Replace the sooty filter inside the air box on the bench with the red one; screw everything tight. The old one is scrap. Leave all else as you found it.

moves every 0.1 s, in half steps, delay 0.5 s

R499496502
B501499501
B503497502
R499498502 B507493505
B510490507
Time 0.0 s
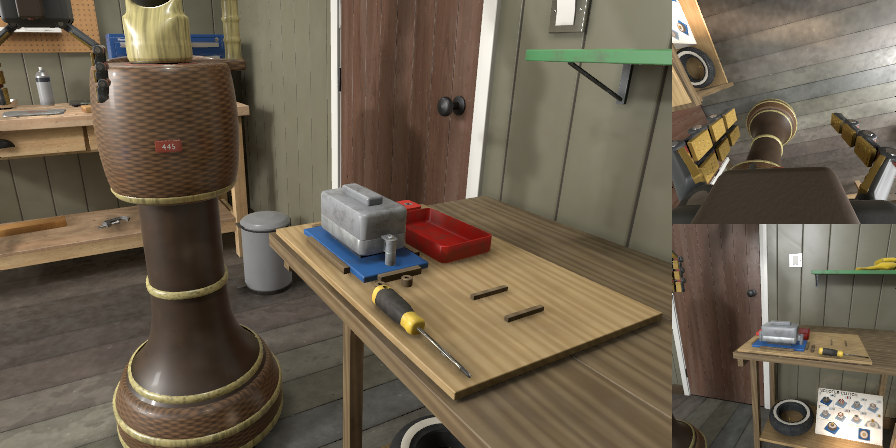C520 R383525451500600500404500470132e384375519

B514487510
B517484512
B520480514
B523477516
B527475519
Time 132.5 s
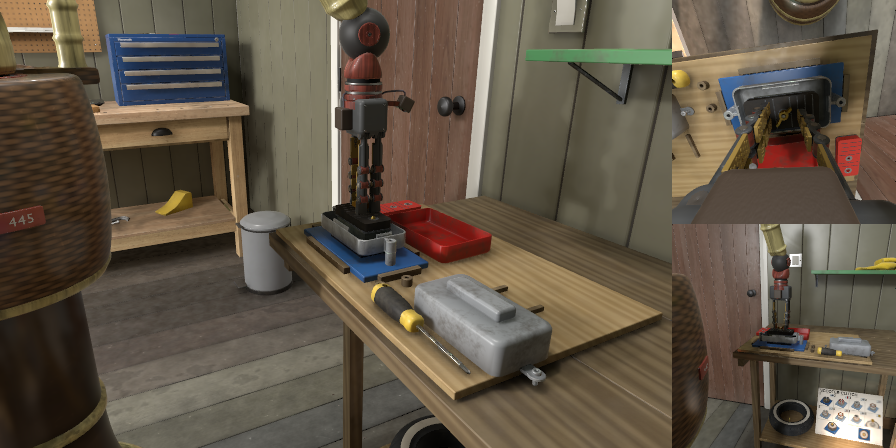C520 R511568459500600500462500593042e446416449

hold
hold
R496496501
hold
R497496500499490499500
R497496500499450499500
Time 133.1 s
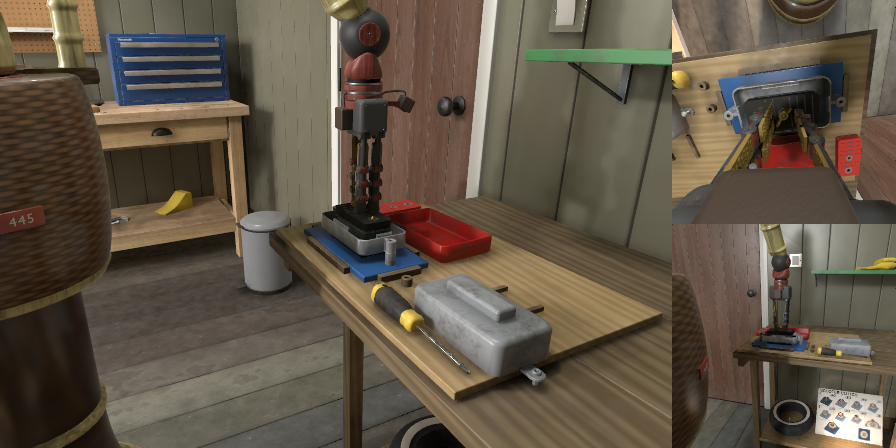C520 R511568459500600500462500593029e446416449

R496496501500410500500
R497496500500390500500
R497496500500386500500
R497496500501386499500
R497496500501388499500
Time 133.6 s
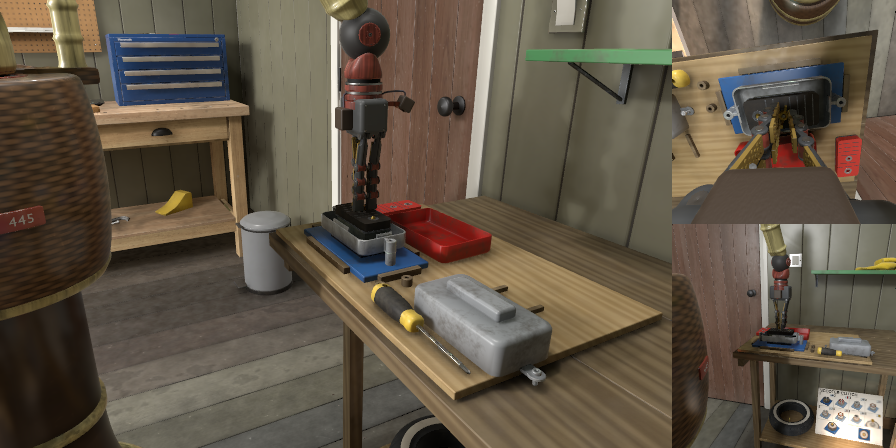C520 R511568459500600500460500591013e446416449

R497496500500388500500
R499496499500388500500
R499496499500388500500
R499496499500386500500
R499496499499386499500
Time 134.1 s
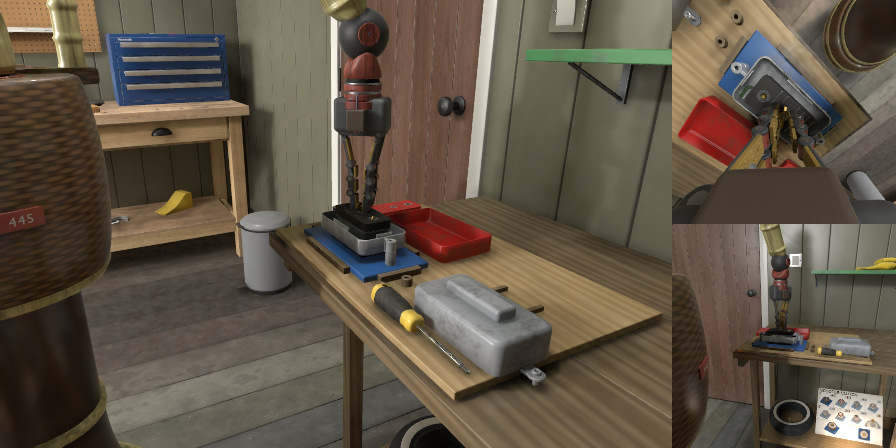C520 R511568459500600500402500520013e446415449

R499494499501388499500
R499492499500388500500
R499490499500398500500
R500492500500438500500
R497494500500478500500
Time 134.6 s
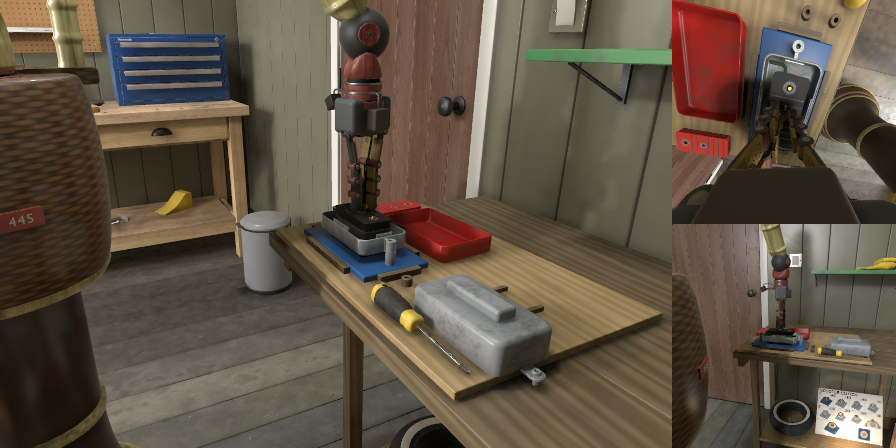C520 R511568459500600500434500425013e446416449

hold
R497496500
R497494500
R497486500
R499476499500504497500
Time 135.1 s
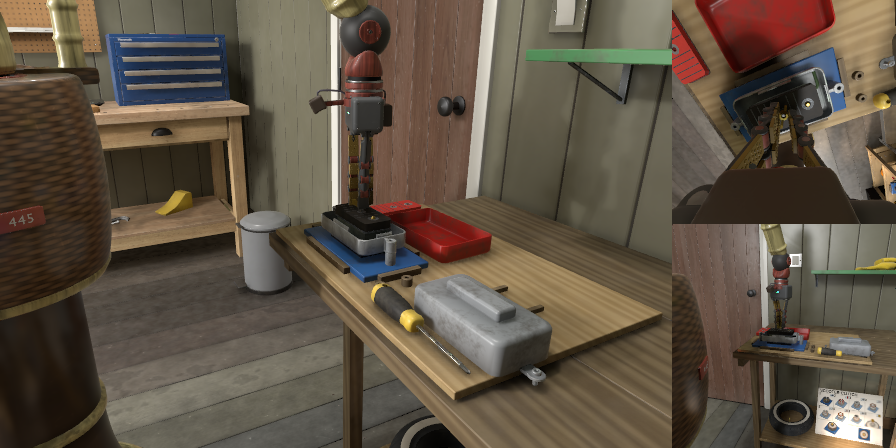C520 R511567459500600500516500401013e446415448

R500460497500514497500
R506452489500526500500
R539464465500540500500
R567488440500552500500
R584502425501558501500
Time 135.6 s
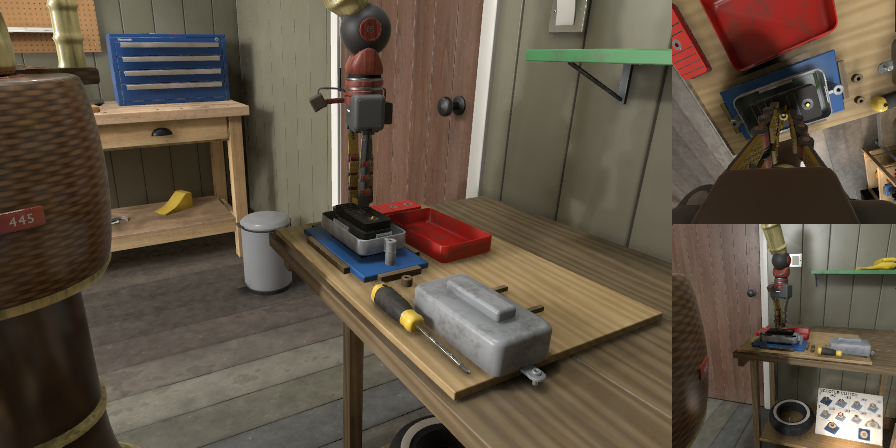C520 R511566459500600500518500402013e446414448

R587504423500558500500
R587502423499558499500
R579508429499560499500
R566534441500564497500
R546562456500566497500
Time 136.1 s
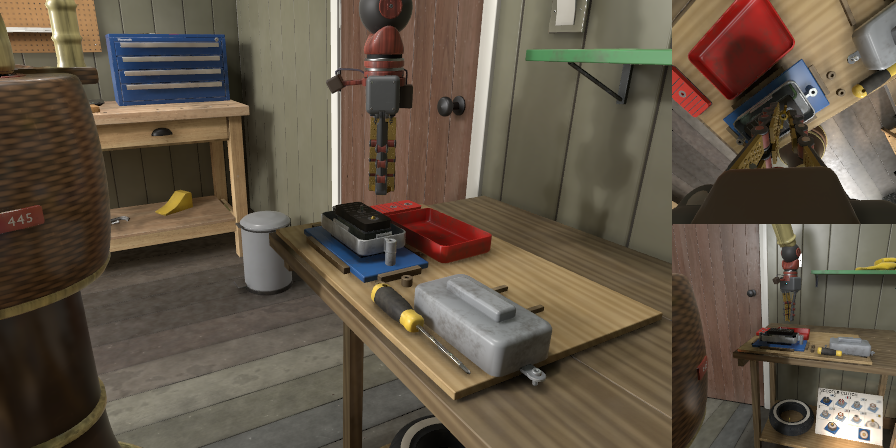C520 R521559450500600500483500401013e447413444

R523576477499556499500
R506574495499544499500
R497562503500532497500
R494548503500524497500
R494532500499514499500
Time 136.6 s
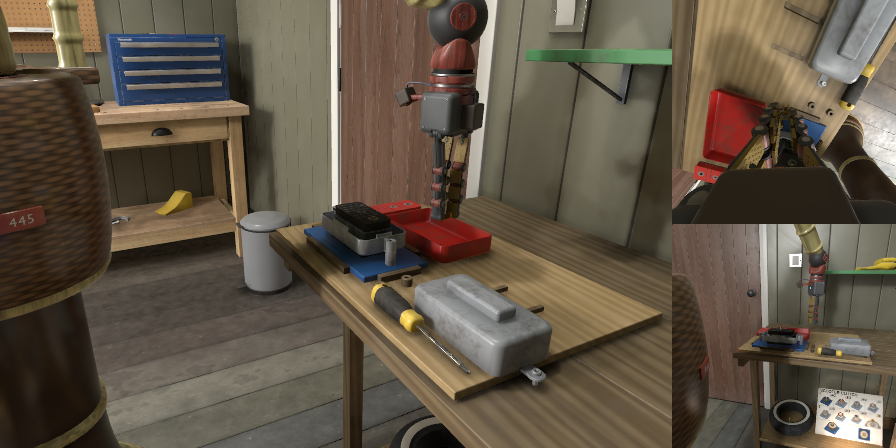C520 R543565431500600501432500426013e458429433

R496524501
R497520503500500497500
R496518501
R494510500
hold
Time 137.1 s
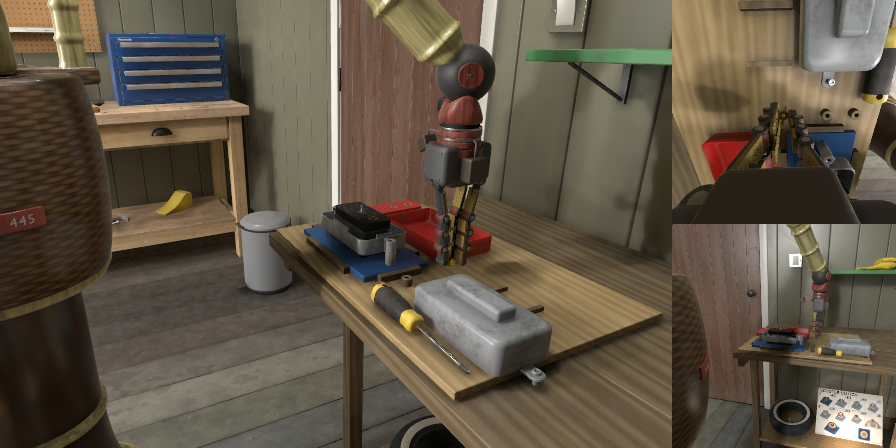C520 R545583429500600500411500453013e463446431

hold
R497496500500500500515
hold
hold
hold
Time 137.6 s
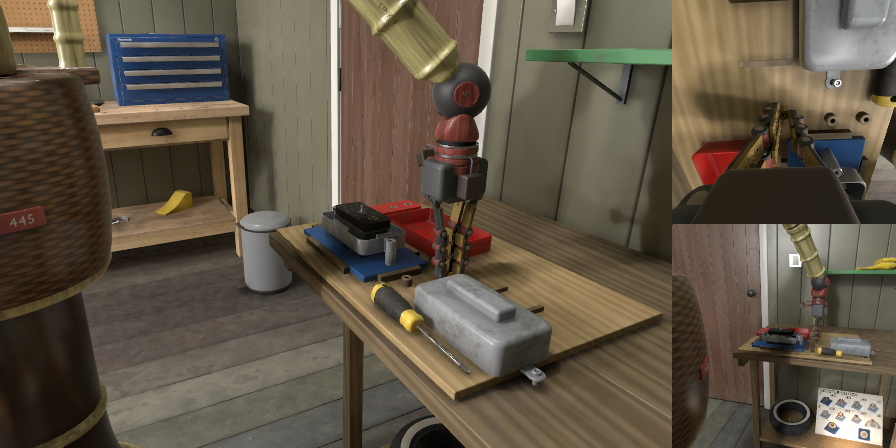C520 R545588429501600500411501454013e463450431

hold
hold
hold
hold
R497462500500500500540
R497428500500500500540
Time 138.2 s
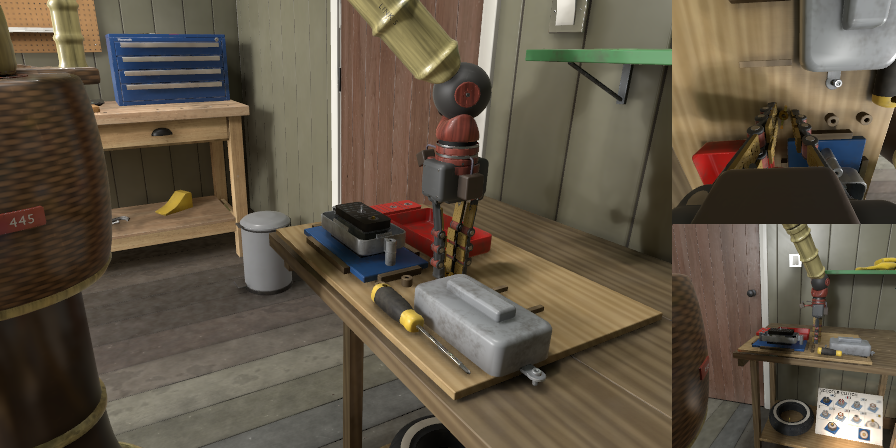C520 R545588429500600500411500454025e463450431

R499396501500500500540
R487390506499500501540
R469400525500500500539
R445422546
R423454564
R415476573
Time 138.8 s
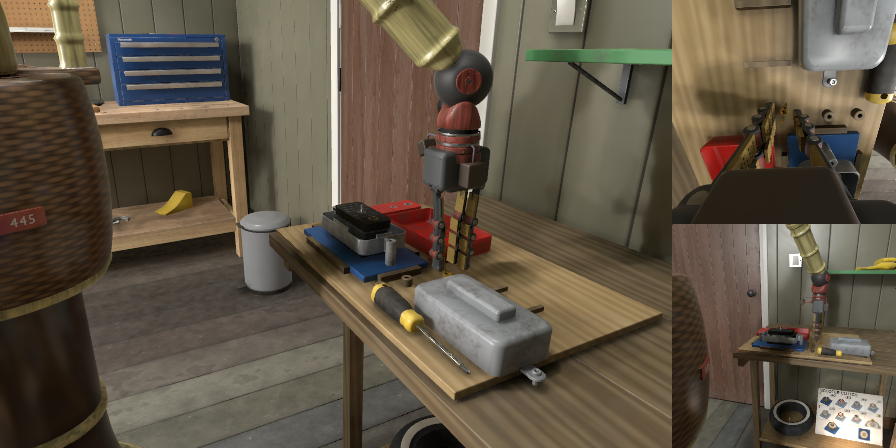C520 R546581429501600500411501454028e462444431

R409490576500500503500
R414488572
R421488565
R433492554
R454508536
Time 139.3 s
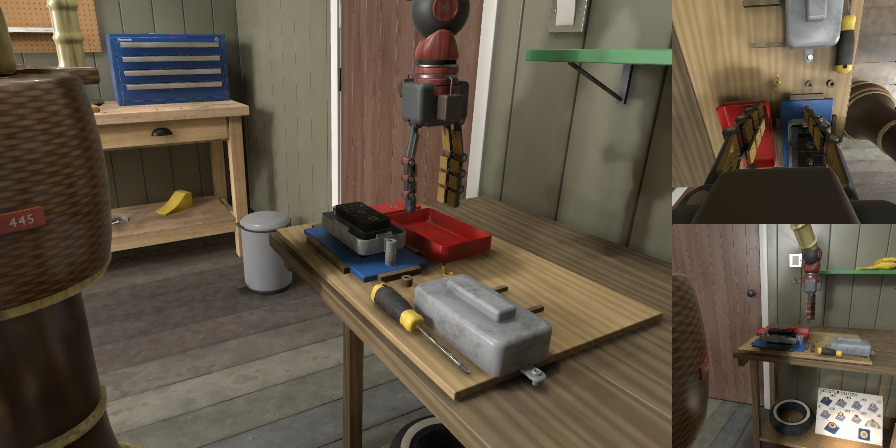C520 R535560438501600500411501454068e453421436

R472522520
R488516508
hold
hold
hold
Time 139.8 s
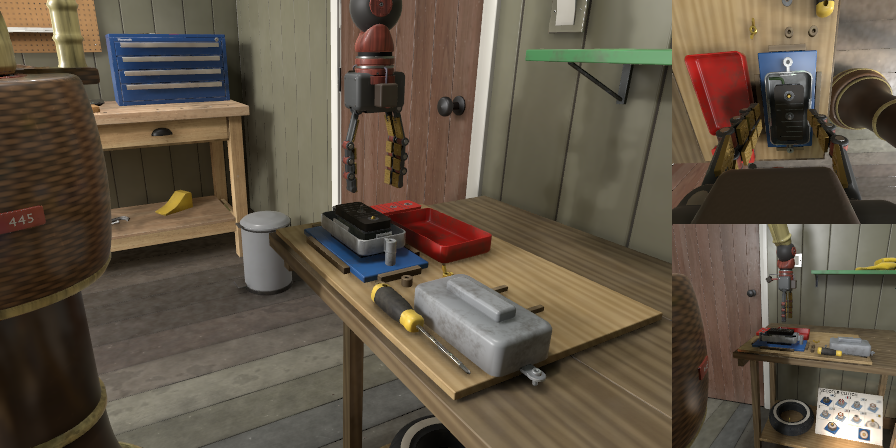C520 R514558456501600500411501454073e444409447

hold
hold
R500524500
R500550500
R496556498
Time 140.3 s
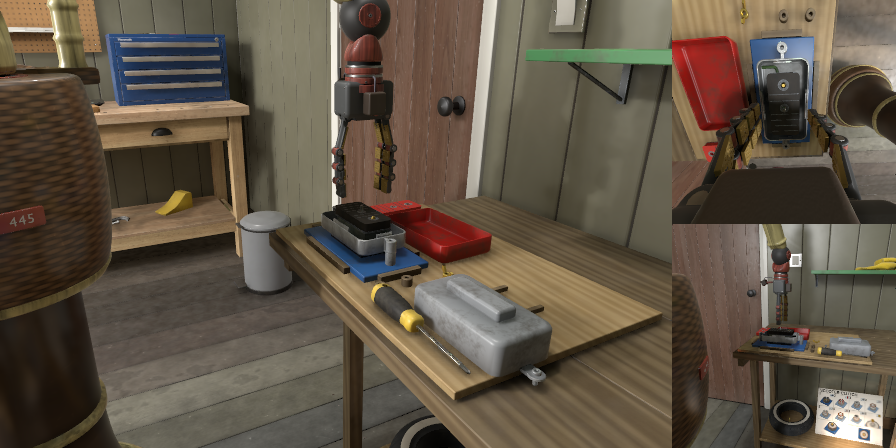C520 R511561459500600500411500454073e444411448

R497538500
R494518500
R494502500
hold
hold
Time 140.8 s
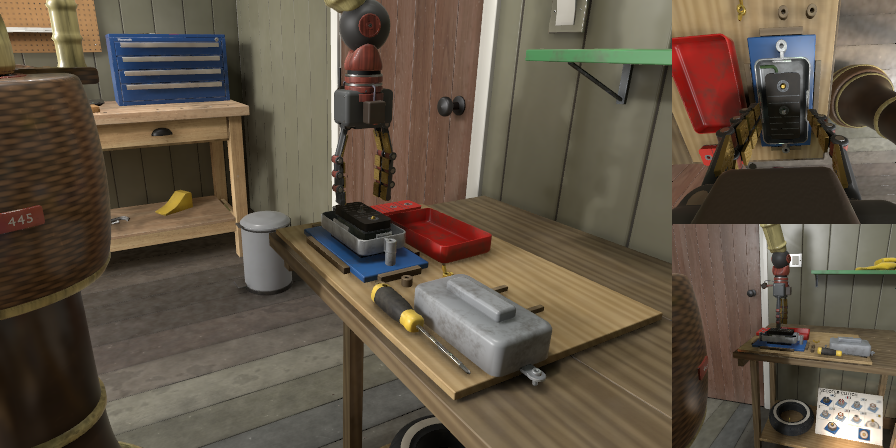C520 R511567459500600500411500454073e446415449

R497498500500500500479
hold
hold
hold
R497494500
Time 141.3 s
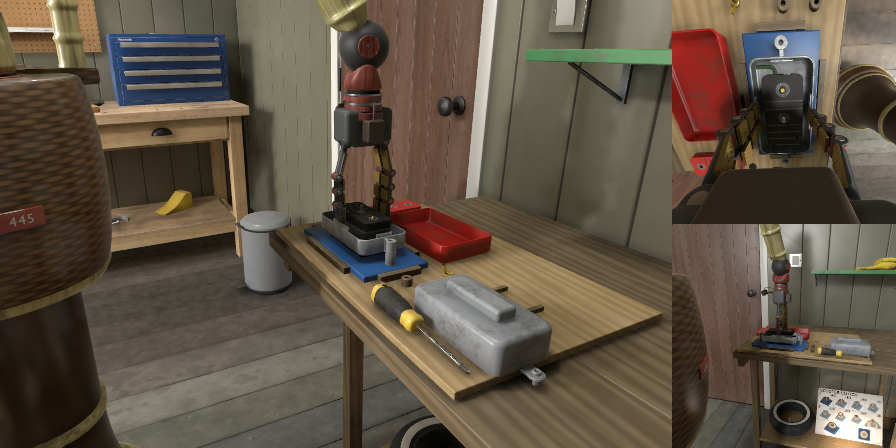C520 R511573459500600500411500454073e448419449

hold
hold
hold
hold
R497496500
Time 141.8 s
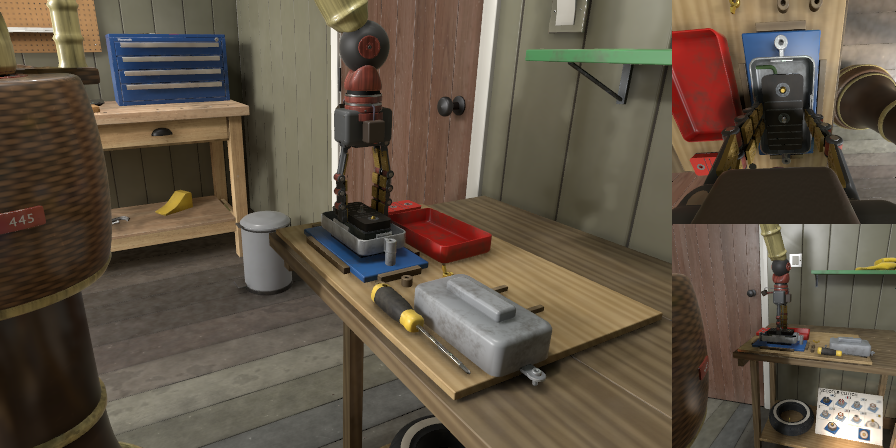C520 R511573459500600500411500454060e448419449

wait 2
R497482500
R497468500
R497460500
R499460501
R515452505
R535448512499498501500
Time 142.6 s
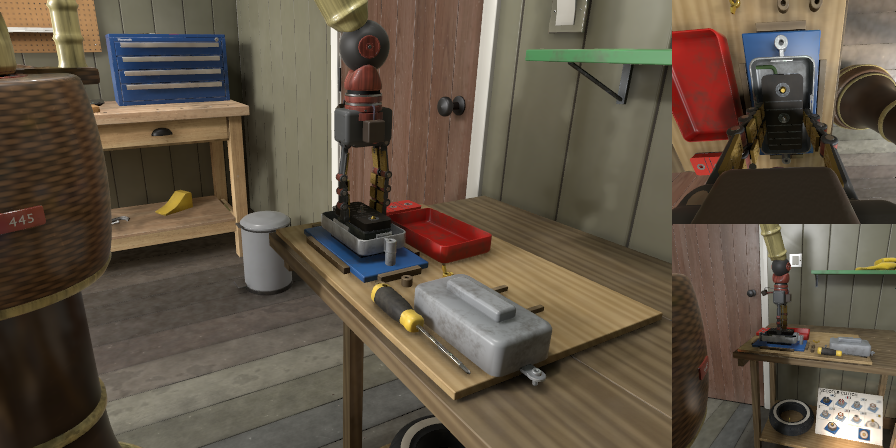C520 R511573459500600500411500454055e448419449

R568466522
R597494531500498500500
R611510537500496500500
R610510536500496497500
R590520529
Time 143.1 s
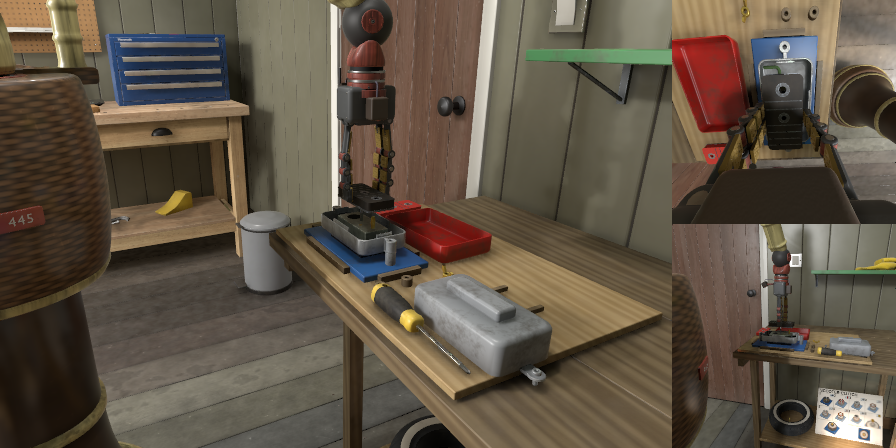C520 R513562460500600500411500454055e445413449

R567534521502498496500
R535548512
R510550505
R496532498
hold
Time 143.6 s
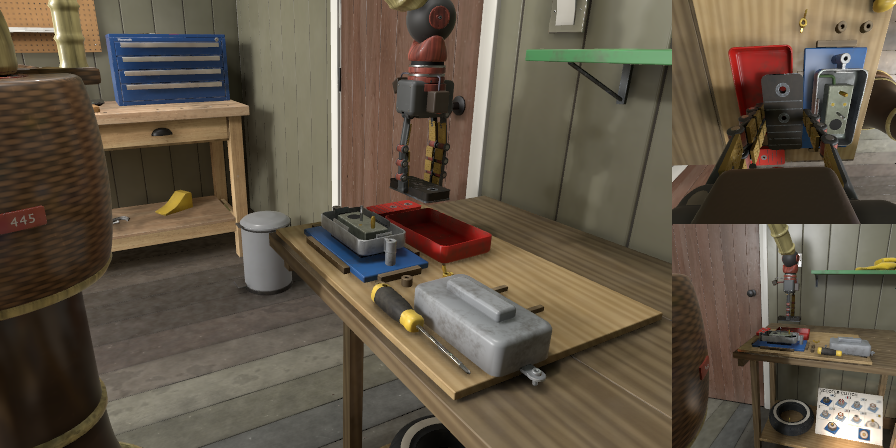C520 R540562468498600499413498452055e455428453

hold
hold
R497518497
R497536494
R493538493
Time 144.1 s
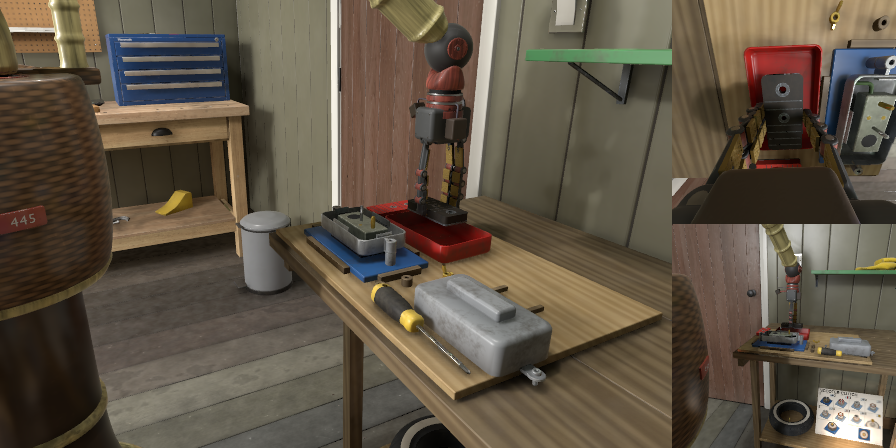C520 R547574470500600500413499451055e461444454

R496526496
R496518498
R494516500
R496514498
R497514500
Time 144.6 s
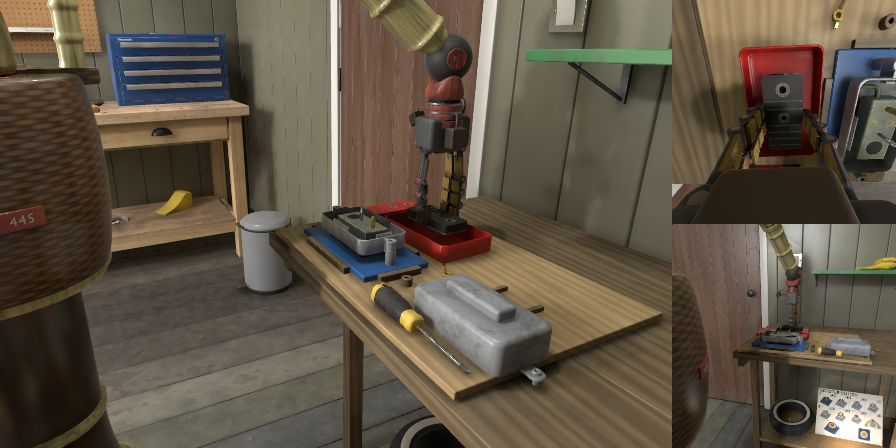C520 R547579469499600500413499451055e462447454

hold
hold
hold
hold
hold
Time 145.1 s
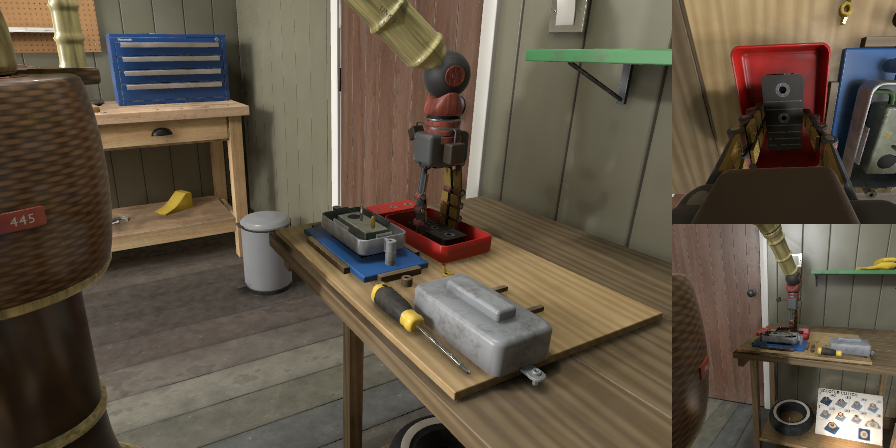C520 R547585469500600500413500451055e463452454

hold
R496496498500500500516
hold
hold
hold
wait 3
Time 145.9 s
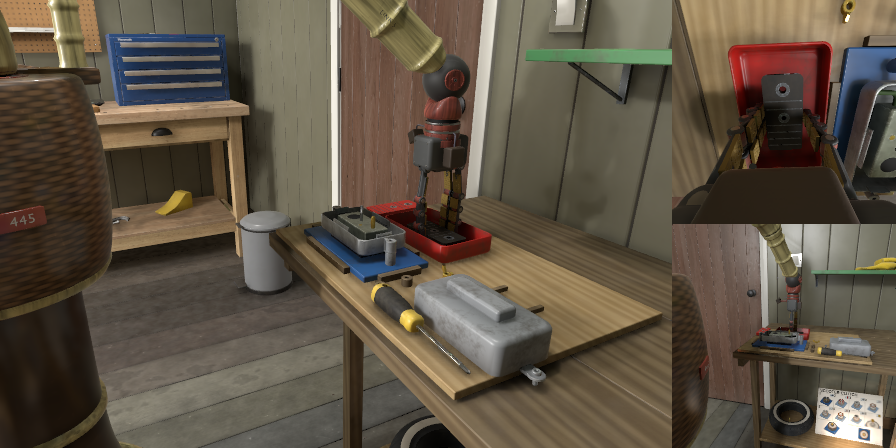C520 R547586469500600500413499451055e463454454

hold
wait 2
R497464500
R496434504501498499500
R491418516500486497500
R480428531500468500500
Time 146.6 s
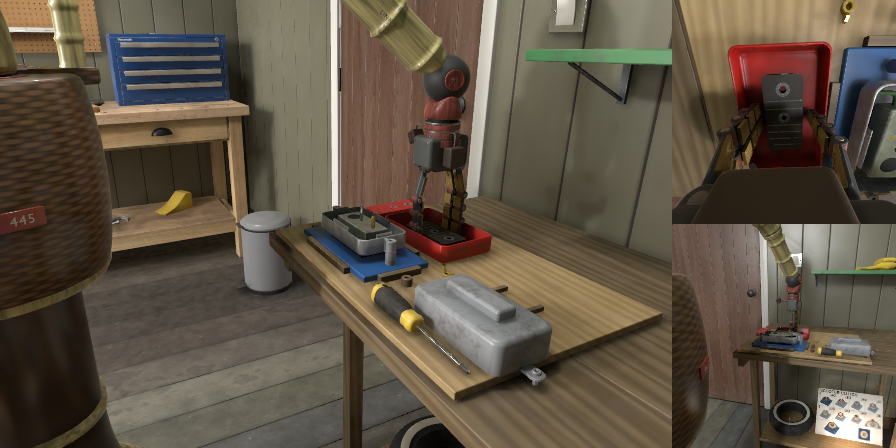C520 R547586469500600500413499451072e463454454

R476454554500444500500
R473482569500424500500
R467498577499416501500
R467498577499416501500
R464498577500416500500
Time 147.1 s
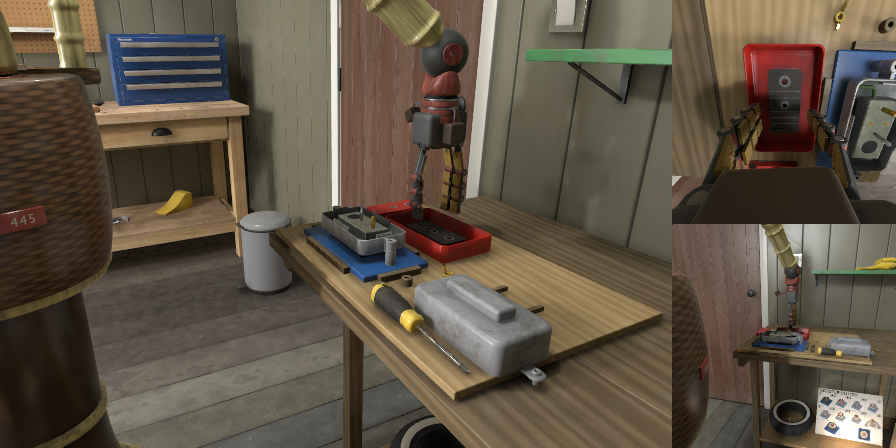C520 R546574471501600500417501445072e461444454

R464498577500416500500
R466496576500418500500
R469500570500424500500
R474500558501436499500
R481498544503450500500
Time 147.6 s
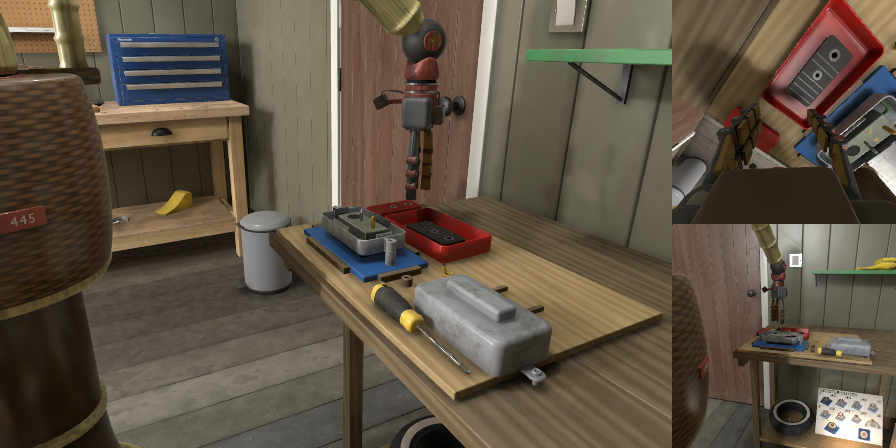C520 R539571490500600499473500404072e457439464

R487496525501472501500
R493496507
hold
hold
hold
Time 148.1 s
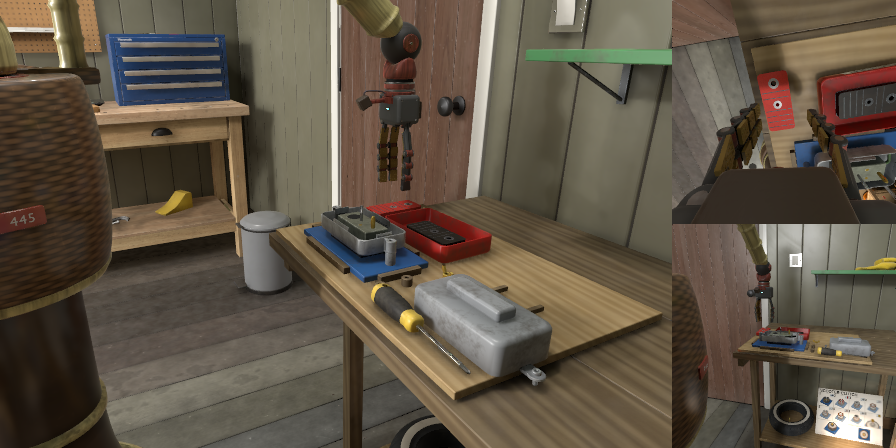C520 R532571509501600500541499409072e453439475

R499520499
R499546499
R497558497
R499550499
R499540499500500497500
